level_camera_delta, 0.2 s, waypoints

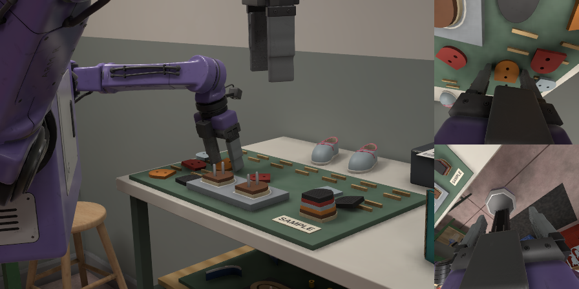R 61 96 768, 0 100 0, 15 0 -99, 94. L 4 384 1378, 19 97 15, -66 1 75, 65. Camera 1274, -1 24 97, 100 4 0

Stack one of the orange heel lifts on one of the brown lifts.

R500500500 L499500500501500500475
